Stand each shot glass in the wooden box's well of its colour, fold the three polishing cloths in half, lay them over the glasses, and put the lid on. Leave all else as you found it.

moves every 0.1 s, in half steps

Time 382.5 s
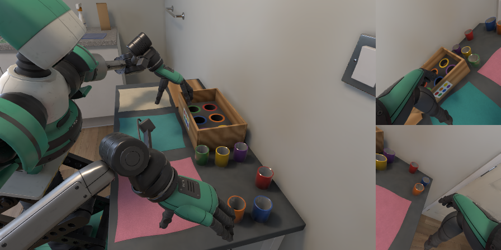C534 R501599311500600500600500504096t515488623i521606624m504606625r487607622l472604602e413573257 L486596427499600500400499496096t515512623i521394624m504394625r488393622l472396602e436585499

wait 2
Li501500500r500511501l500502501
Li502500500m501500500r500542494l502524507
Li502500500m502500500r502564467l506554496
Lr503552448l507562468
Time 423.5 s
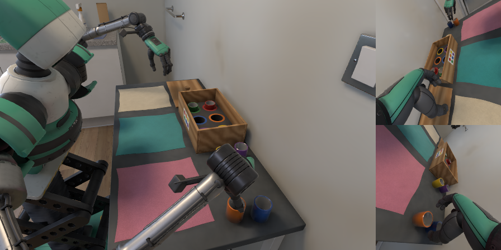C534 R529609336534594499503500600064t515508624i524586625m506586625r490540566l479539560e446591275 L470587482505600508420500560054t515488624i524419625m506419625r490459566l479460559e371564508

hold
hold
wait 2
R498502500
R498506500
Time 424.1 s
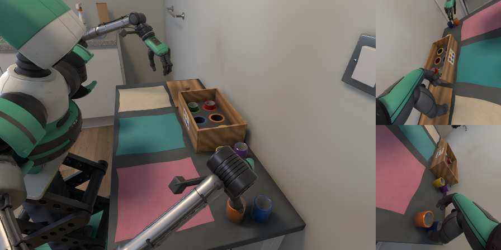C534 R528610336534594499503500600064t515508624i524586625m506586625r490540566l479539560e445591275 L470587482505600508420500560054t515488624i524419625m506419625r490459566l479460559e371564508

R500514498
R500520498e496500496
R500526498
R500528500
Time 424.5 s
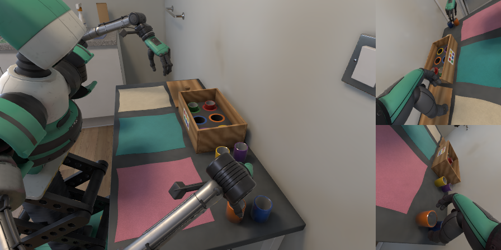C534 R528614336534594499503500600064t515508624i524586625m506586625r490540566l479539560e444592274 L470587482505600508420500560054t515488624i524419625m506419625r490459566l479460559e371564508

R498526500
R498522500
R500514500
R500510500
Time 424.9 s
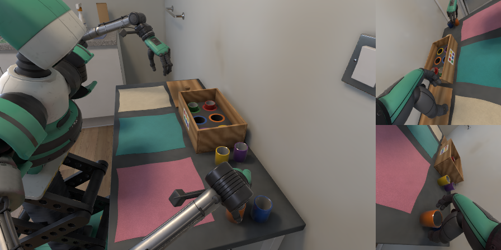C534 R528619336534594499503500600064t515508624i524586625m506586625r490540566l479539560e443593274 L470587482505600508420500560054t515488624i524419625m506419625r490459566l479460559e371564508

hold
hold
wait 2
Rt500503500i500497500m500497500
R500500500t500505500i500495500m500495500
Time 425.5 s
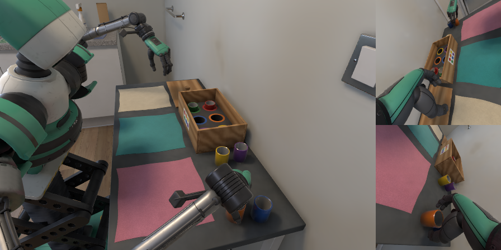C534 R528619336534594499503500600061t515509624i524585625m506585625r490540566l479539560e443594274 L470587482505600508420500560054t515488624i524419625m506419625r490459566l479460559e371564508

Ri500495500
Rt500505500i500495500m500495500
Rt500504500i500495500m500495500
Rt500504500i500495500m500495500
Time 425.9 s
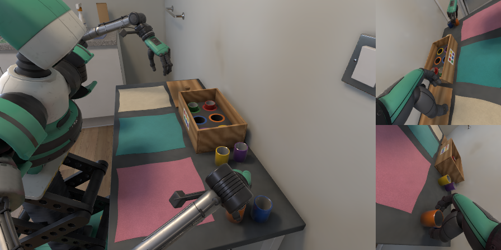C534 R528619336534594499503500600049t515514624i524578625m506579625r490540566l479539560e443594274 L470587482505600508420500560054t515488624i524419625m506419625r490459566l479460559e371564508

Rt500504500i500495500m500495500
Rt500504500i500495500m500495500
Rt500504500i500495500m500495500
Rt500504500i500495500m500499500
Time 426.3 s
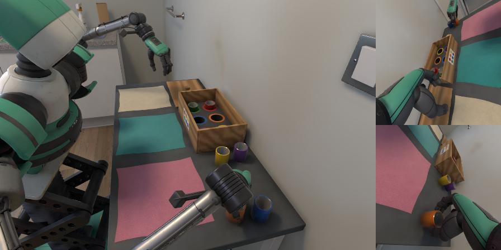C534 R528619336534594499503500600041t515517625i524573625m506574626r490540566l479539560e443594274 L470587482505600508420500560054t515488624i524419625m506419625r490459566l479460559e371564508

Rt499500500i500499500m500499500
Rt500507499i500498500m500496499r500500499l500500499
Rt501514498i499495499m500493498r500500497l501500497
Rt502519496i499492498m500491497
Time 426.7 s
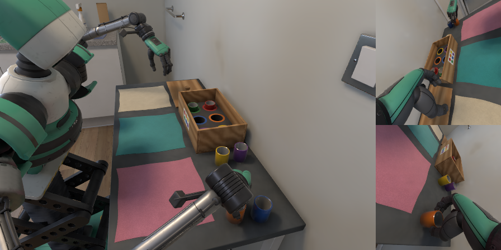C534 R528620336534594499503500600039t515519624i524572626m506574626r490540564l479539558e443594274 L470587482505600508420500560054t515488624i524419625m506419625r490459566l479460559e371564508

Rt502517496r500500497l501501497
Rt501518496i499490498m500489497r500500497l501501497
hold
Rr500500497l500500498
Ri499491498m500490497r500500497l500500498
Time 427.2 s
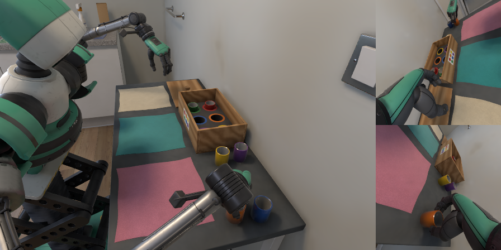C534 R528620336534594499503500600038t516519624i524572625m506573625r490540560l479540554e443594274 L470587482505600508420500560054t515488624i524419625m506419625r490459566l479460559e371564508

hold
R500492500r500501497l500501498
R498484500
R498472502
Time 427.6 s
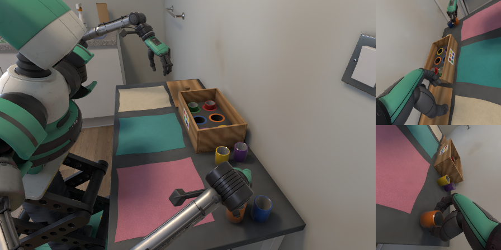C534 R528618336534594499503500600038t516519624i524572625m506573625r490541557l479541552e443593274 L470587482505600508420500560054t515488624i524419625m506419625r490459566l479460559e371564508

R498462504
R497454512r499501499l500501499
R495452522498498500500
R492446536
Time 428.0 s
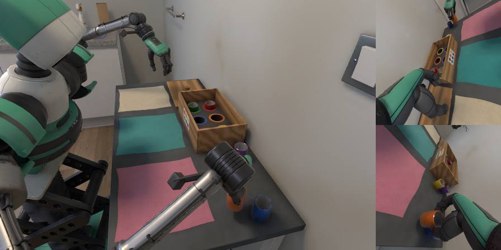C534 R528608339534594499502500600038t516519624i524572625m506573625r490541556l478542551e446591275 L470587482505600508420500560054t515488624i524419625m506419625r490459566l479460559e371564508

R490442546500496500500r500502499
R487438551
R487438551500496500500
R489444554500496500500e533476526
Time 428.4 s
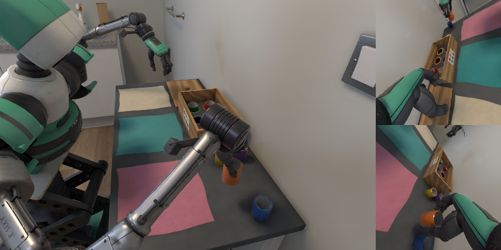C534 R525596350535594500500500600038t516519624i524572625m506573625r490543556l478542551e452588280 L470587482505600508420500560054t515488624i524419625m506419625r490459566l479460559e371564508

R493452558500496500500
R495464564502496500500
R498472568502494500500
R500486574500494500500
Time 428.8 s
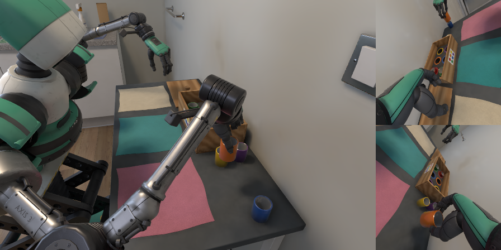C534 R525589363534594502496500600038t516519624i524572625m506573625r490543556l478542551e459584288 L470587482505600508420500560054t515488624i524419625m506419625r490459566l479460559e371564508

R502494578500494500500
R504498578500494500500
R504498580500492500500
R504500580500492498500
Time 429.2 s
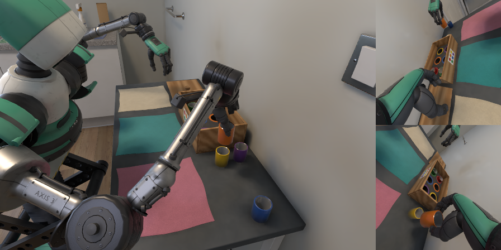C534 R525589378534594502492500600038t516519624i524572625m506573625r490543556l478542551e466583299 L470587482505600508420500560054t515488624i524419625m506419625r490459566l479460559e371564508

R504500580500494498500
R504500580502494500500e521486555
R504500580502494500500
R504498580500494498500
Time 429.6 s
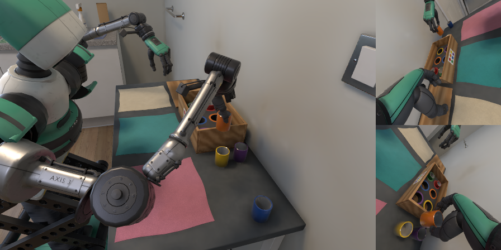C534 R526589397533594504487500599038t516519624i524572625m506573625r490543556l478542551e471580311 L470587482505600508420500560054t515488624i524419625m506419625r490459566l479460559e371564508

R504498580500492498500
R504498580500492500500
R504500578502494500500
R504500580502494498500
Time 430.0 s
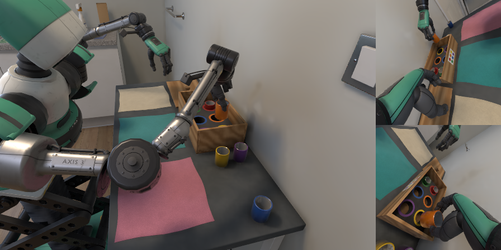C534 R527589412533594506482500598038t516519624i524572625m506573625r490543556l478542551e473577326 L470587482505600508420500560054t515488624i524419625m506419625r490459566l479460559e371564508

R504500580500494498500
R504498580500494498500e496468572
R502500578500492500500e492456568
R502502574e489454565
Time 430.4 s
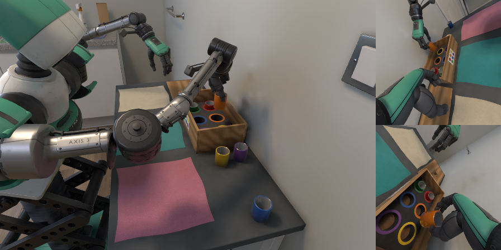C534 R528589431532594507477500597038t516519624i524572625m506573625r490543556l478542551e472571341 L470587482505600508420500560054t515488624i524419625m506419625r490459566l479460559e371564508

R505506566502494498500e485460563
R503512550e485472549
R502518534e490484534
R501526520500498500500e493494520
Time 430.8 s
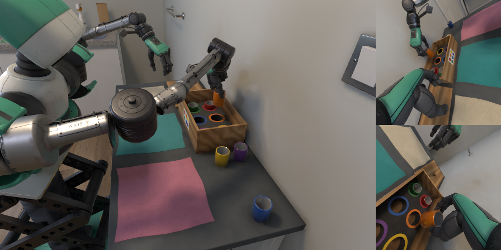C534 R529593441533594509474500597038t516519624i524572625m506573625r490543556l478542551e469564352 L469587482505600508420500560054t515488624i524419625m506419625r490459566l479460559e371564508

R501532512e498502508
R502536506e500506496
R500540502e503510490
R500542500e503510488
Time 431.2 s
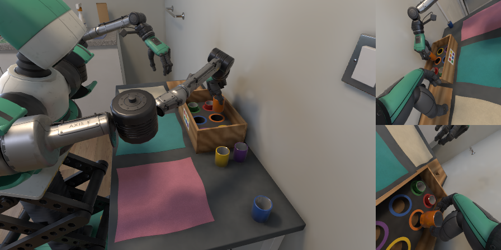C534 R529601442533594509474500596038t516519624i524572625m506573625r490543556l478542551e469565353 L470587482505600508420500560054t515488624i524419625m506419625r490459566l479460559e371564508

R500540500e503510490
R500530498t499518496e503506490
R500520498e500502492
hold
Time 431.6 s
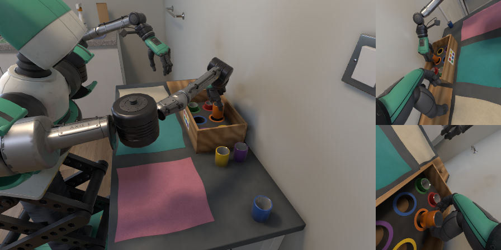C534 R529607442533594509474500596038t515519624i524571625m506573625r490543556l478542551e470567351 L470587482505600508420500560054t515488624i524419625m506419625r490459566l479460559e371564508

hold
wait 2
R500502500
R498504502
R498508502t501518496
